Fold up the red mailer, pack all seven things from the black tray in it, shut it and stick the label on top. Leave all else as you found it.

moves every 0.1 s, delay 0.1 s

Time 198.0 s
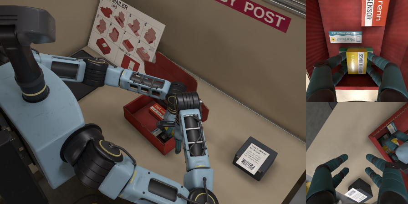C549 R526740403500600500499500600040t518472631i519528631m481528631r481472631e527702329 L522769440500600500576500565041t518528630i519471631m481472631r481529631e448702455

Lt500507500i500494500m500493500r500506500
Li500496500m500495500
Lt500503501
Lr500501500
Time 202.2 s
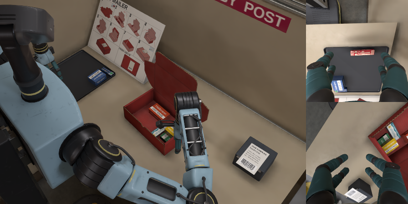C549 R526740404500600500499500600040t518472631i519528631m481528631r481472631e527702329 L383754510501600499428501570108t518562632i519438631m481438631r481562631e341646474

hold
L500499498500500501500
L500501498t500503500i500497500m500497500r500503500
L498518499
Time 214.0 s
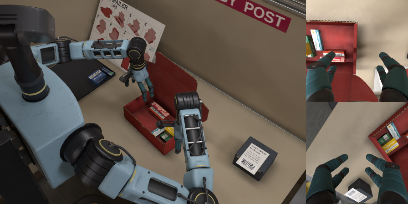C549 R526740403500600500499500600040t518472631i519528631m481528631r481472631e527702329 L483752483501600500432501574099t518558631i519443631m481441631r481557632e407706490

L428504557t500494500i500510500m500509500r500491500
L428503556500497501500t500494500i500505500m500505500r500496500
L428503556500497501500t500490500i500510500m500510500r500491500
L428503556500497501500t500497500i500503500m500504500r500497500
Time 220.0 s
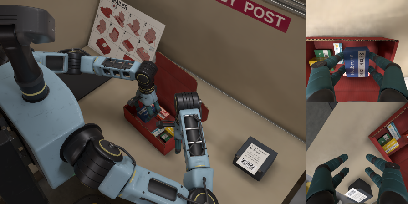C549 R526740403500600500499500600040t518472631i519528631m481528631r481472631e527702329 L495761456499600500435499576048t519531630i519467631m481468631r481533631e422712478

L497528501
L498516501
L498509501t500491498i500516497m500515497r500485497
Lt500497499i500505499m500505499r500495499
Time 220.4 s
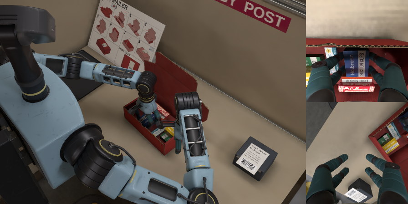C549 R526740403500600500499500600040t518472631i519528631m481528631r481472631e527702329 L495772457499600500435499576048t519531630i519467631m481468631r481533631e421715476

Lt500501500i500499500m500499500r500501500
Lt500503500i500497500m500497500r500503500
Lt500505500i500495500m500495500r500505500
Lt500507500i500494500m500494500r500506500
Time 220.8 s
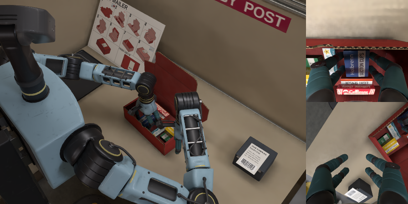C549 R526740403500600500499500600040t518472631i519528631m481528631r481472631e527702329 L495774457500600500435500576054t519534630i519464631m481465631r481535631e421716476

Lt500505501i500496500r500504500
Li500499500m500497500r500502500
Lm500499500
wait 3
L499489499
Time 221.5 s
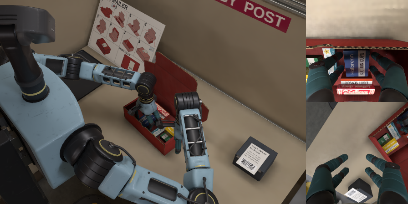C549 R526740403500600500499500600040t518472631i519528631m481528631r481472631e527702329 L495773457500600500435500576063t519540631i519460631m481460631r481540631e420716476

L499477499
L499460500
L497450503500502500500i500501500m500501500r500499500
L488450516500509500500t500496500i500507500m500507500r500493500
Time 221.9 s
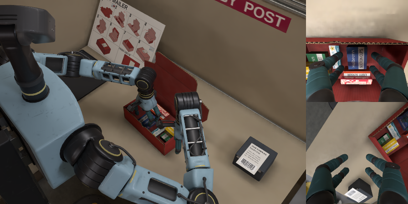C549 R526740403500600500499500600040t518472631i519528631m481528631r481472631e527702329 L495764457500600500435500576063t519540631i519460631m481460631r481540631e421714478

L476459532500518500500t500497500i500503500m500503500r500498500
L462476551500528501500t500496500i500507500m500507500r500493500
L452491564500535501500t500500499i500501500m500501500r500499500
L446500572500539501500t500499500
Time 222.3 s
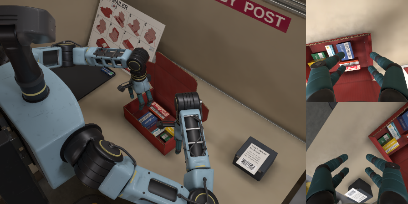C549 R526740403500600500499500600040t518472631i519528631m481528631r481472631e527702329 L486751469501600500455500589055t519536631i519465631m481465631r481535631e414708486

L445502574500540501500i500501500m500501500r500499500
L445503574500541501500t500495500i500507499m500507499r500493499
L446503573500541501500t500496500i500502500m500502500r500498500
L446503573500541501500t500495499i500507499m500507499r500493499
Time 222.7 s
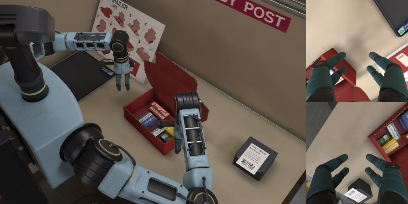C549 R526740404500600500499500600040t518472631i519528631m481528631r481472631e527702329 L467752495500600500503500600049t519534631i519468631m481469631r481532631e393701495

L445503573500541500500t500499500i500500501m500500501r500500501
L446502573501541500500t500499500m500499500
L449502569501538500500r500502500
L464501547501527500500i500499500m500499500r500501500
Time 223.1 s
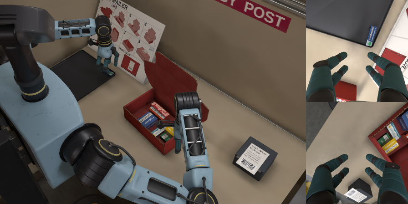C549 R526740404500600500499500600040t518472631i519528631m481528631r481472631e527702329 L449754522500600499551501586046t519532631i519470631m481470631r481530631e377693497

L482500523
hold
hold
hold
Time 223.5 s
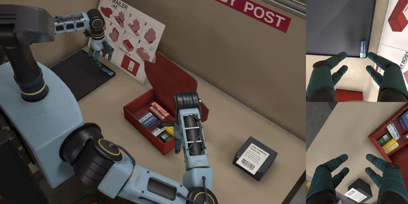C549 R526740404500600500499500600040t518472631i519528631m481528631r481472631e527702329 L442754531500600499565500576046t519531631i519469631m481469631r481531631e374690497

hold
hold
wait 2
L501500498
hold
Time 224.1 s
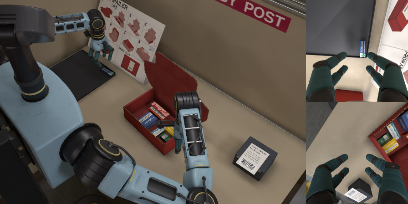C549 R526740404500600500499500600040t518472631i519528631m481528631r481472631e527702329 L442754531500600500565500576046t519531631i519469631m481469631r481531631e374690497

hold
L499499499
hold
L502507503500499500500t500495500i500505500m500505500r500495500
L507521510500497500500
L509534513500496500500t500499500i500501500m500501500r500499500e523513501
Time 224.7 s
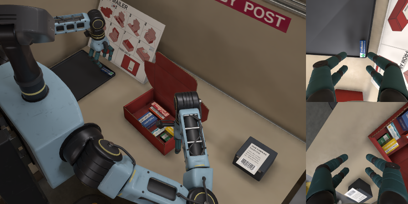C549 R526740404500600500499500600040t518472631i519528631m481528631r481472631e527702329 L442755531500600500565500576045t519530631i519470631m481470631r481530631e374691497

L507541509501497500500t500496500i500507499m500507499r500493499
L502537503t500499500i500501500m500501500r500499500
L499530499t500496500i500507499m500506499r500493499
L499521499t500501500i500499500m500499500r500501500
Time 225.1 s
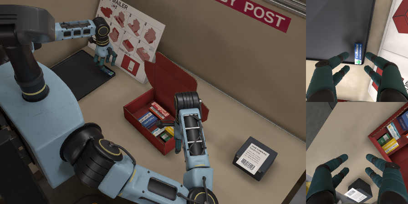C549 R526740404500600500499500600040t518472631i519528631m481528631r481472631e527702329 L445768535500600499562501578035t519526631i519475631m481475631r481525631e381696497

L499514499t500501500
L499507499t500501500
L498503497
L497501496
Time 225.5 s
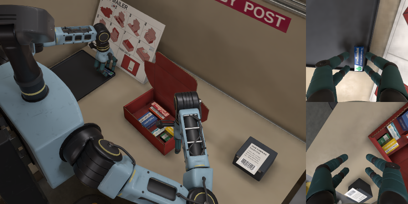C549 R526740404500600500499500600040t518472631i519528631m481528631r481472631e527702329 L445774535500600500562500578035t519526631i519475631m481475631r481525631e382698496

L496501495
L495502494
L495504494
L495504495
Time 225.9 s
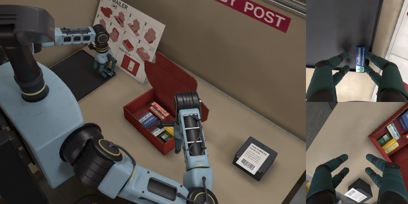C549 R526740404500600500499500600040t518472631i519528631m481528631r481472631e527702329 L444775534500600500562500578035t519526631i519474631m481474631r481526631e380698496

L496503496
hold
hold
hold
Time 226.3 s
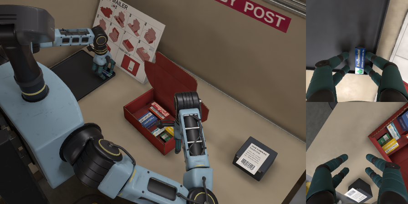C549 R526740404500600500499500600040t518472631i519528631m481528631r481472631e527702329 L442776532500600500562500578035t519526631i519474631m481474631r481526631e379698495

Lt500488500i500511500m500511500r500489500
hold
Lt500489500i500511500m500511500r500489500
Lt500497498i500506498m500506498r500493498
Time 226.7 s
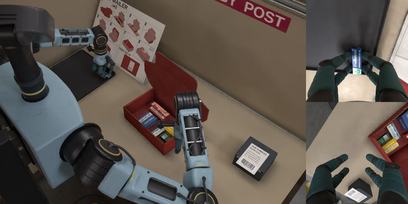C549 R526740404500600500499500600040t518472631i519528631m481528631r481472631e527702329 L442776532500600500562500578021t519518631i519481631m481481631r481519631e379698495

Lt500493496i500513494m500512495r500488495
Lt500489494i500520491m500518491r500482491
Li500518492m500517492r500482492
Lt500489496i500517493m500516493r500483493
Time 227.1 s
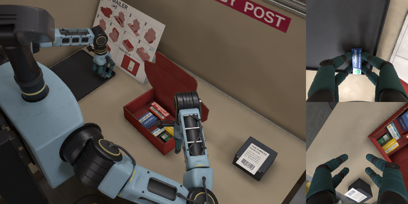C549 R526740404500600500499500600040t518472631i519528631m481528631r481472631e527702329 L442776532500600500562500578017t519516630i519483630m481484630r481517630e379698495

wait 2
L500489499
L501477497
L506453491
L513437480500498500500
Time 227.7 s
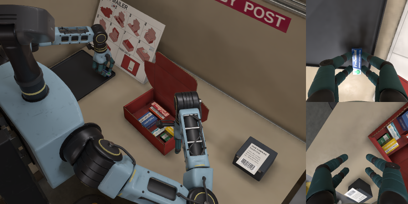C549 R526740404500600500499500600040t518472631i519528631m481528631r481472631e527702329 L443772532500600500562500578017t519516630i519483630m481483630r481517630e378697496

L526443461500488500500
L539463442499475501500
L549484429499463501500
L554494424499457500500e540520498
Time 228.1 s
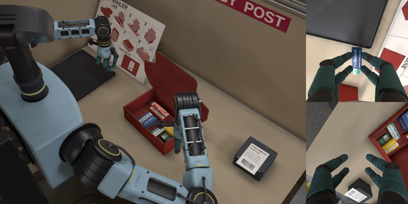C549 R526740403500600500499500600040t518472631i519528631m481528631r481472631e527702329 L452754517500600501546499589017t519516630i519483630m481483630r481517630e377693497

L555498422499454500500e548522495
L554499421499454500500
L554499421499454500500
L554499421500454499500
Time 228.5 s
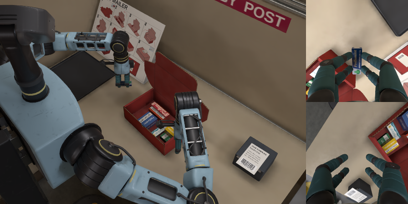C549 R526740404500600500499500600040t518472631i519528631m481528631r481472631e527702329 L472754490499600500492500600017t519516630i519483630m481483630r481517630e393700495

L554499422500453499500
L551500425500456499500
L538502443500469499500
L523507464
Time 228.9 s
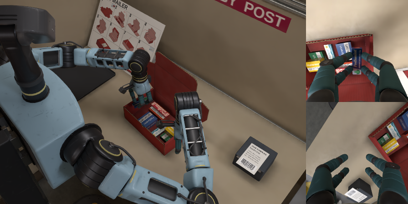C549 R526740403500600500499500600040t518472631i519528631m481528631r481472631e527702329 L491754463499600500441499581017t519516630i519483630m481483630r481517630e415709485

L509523485
L502538495
L498539500
L498529501
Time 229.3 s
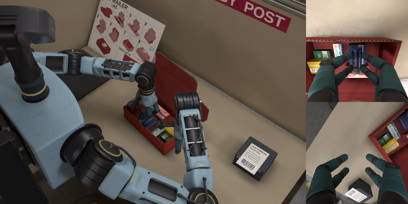C549 R526740403500600500499500600040t518472631i519528631m481528631r481472631e527702329 L495763456499600500435499576017t519516630i519483630m481483630r481517630e422712479

L498517501
L499509500t500493498i500513495m500513495r500487495
Lt500497500i500505499m500504499r500496499
Lt500501500i500499500m500499500r500501500
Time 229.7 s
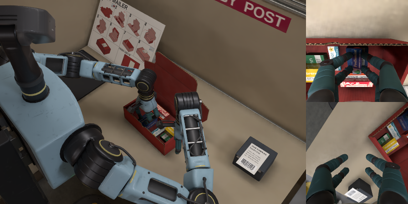C549 R526740403500600500499500600040t518472631i519528631m481528631r481472631e527702329 L495769456500600500435500576017t519516630i519483630m481483630r481517630e421714477

Lt500503500i500497500m500497500r500503500
Li500497500m500497500r500503500
Lt500502500
Lt500502500i500498500m500498500r500502500
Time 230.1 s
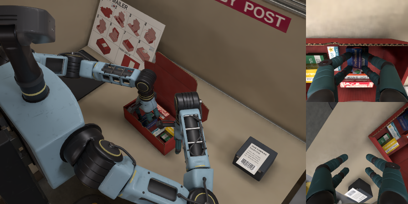C549 R526740403500600500499500600040t518472631i519528631m481528631r481472631e527702329 L495769456500600500435500576023t519520630i519480631m481480630r481520631e421715477

Lt500502500i500498500m500498500r500502500
Lt500502500i500498500m500498500r500502500
Lt500502500i500498500m500498500r500502500
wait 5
L498499501
hold
L498500501
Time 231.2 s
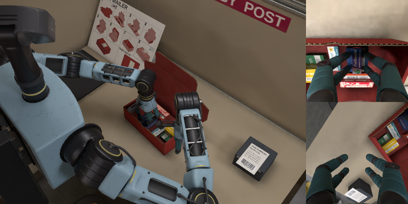C549 R526740403500600500499500600040t518472631i519528631m481528631r481472631e527702329 L495769456500600500435500576030t519523630i519477631m481477631r481523631e421715477

hold
L498500500
hold
R499498501501501501500t500501500i500499500m500499500r500501500 L498497500
R503490507503506507500e504492502 L499489500
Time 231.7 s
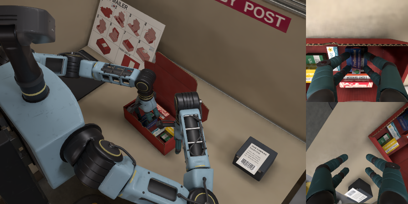C549 R526740403500600500499500600040t518472631i519528631m481528631r481472631e527702329 L494769457500600500435500576030t519523630i519477631m481477631r481523631e420715477

R508482514506511513500e506489505 L499476500
R511476519507515517500i500499500m500499500e506491508 L499454500
R511475520508516519500t500501500r500501500 L498437502499497500500t500501500i500499500m500499500r500501500e508480513
R511474521508517519500t500505499i500494499m500494499r500506499 L490435512498484498500e496475522
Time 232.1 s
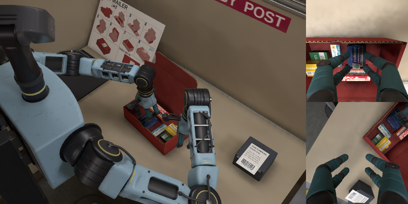C549 R528735407488599506510495599038t518473631i519528631m481528631r481473631e529699330 L494761457500600500435500576030t519523630i519477631m481477631r481523631e421712479

R511475521509517519500t500501500i500500501m500499500r500501500 L481443523497469495500t500502500i500498500m500498500r500502500e480473530
R511475521509517518500t500504499i500495499m500494499r500505499 L473452533496457492500e465478531
R510475520509516518500t500501500i500499500m500499500r500501500 L470457537495452492500t500502500i500498500m500498500r500502500e459482527
R510475520508516518500t500499500i500499500m500500501r500499500 L471459538493450492500e459486521
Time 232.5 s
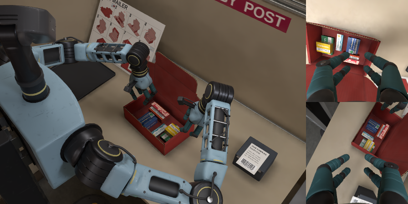C549 R532727414470593519530491595034t518476631i519525631m481525631r481476631e530699334 L491742462505600499419505559032t519524630i519476631m481476631r481524631e415704488

R510476520508517519500t500500501i500499500m500500501r500500501 L476460537489452493500t500500501i500501500m500501500r500499500
R511476520508517519500t500499501i500500501m500501501r500499501 L489462534478459494500i500501500m500500501r500499500
R511476520509517519500t500501500i500499500m500498500r500501500 L503463531466467494500t500500501
R511476520509517519500m500500499 L512465530458472492500t500496499i500506499m500506499r500494499
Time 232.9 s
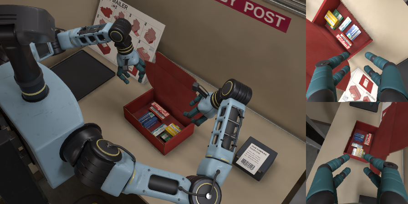C549 R536717423453580537553492584031t518476631i519524631m481524631r481476631e530700338 L482726476519598492402518496034t519525631i519475631m481475631r481525631e402700495

R511477520508517518500m500499500r500501500 L516465529455473491500t500499500i500501500m500501500r500499500
R511477521508515517500 L516466528455474491500t500495499i500506499m500506499r500494499
R512480522507514515500 L518467527456475491500t500499500i500500501m500501500r500500501
R514487526505509510500 L527473529464479492500t499500500i500499500m500499500r500501500
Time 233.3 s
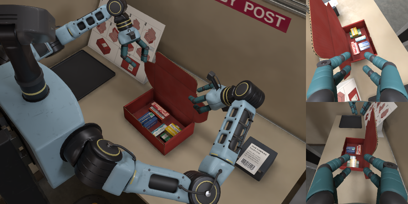C549 R541708431446564555570498571030t518477631i519523631m481523631r481477631e530701342 L488713486536580453412513455029t519523631i519478631m481478631r481522631e400701494

R516494528 L536482528474484494500t500501501
R512499521 L531490519485491497500t500501500i500498500r500502500
L517496509
R501500501 L504498501499498499500
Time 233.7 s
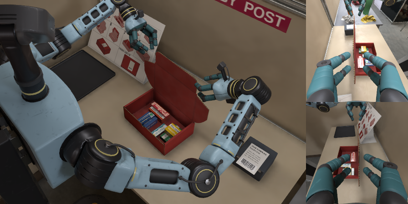C549 R546705440445556562575502566030t518477631i519523631m481523631r481477631e530699350 L499705495552557436423499436029t518523631i519477631m481477631r481523631e408700493

hold
L498499498
R497501501t500505500i500496500m500495500r500505500 L501502498t500496500i500504500m500504500r500496500
R491509510502501498500 L509510491502500497500
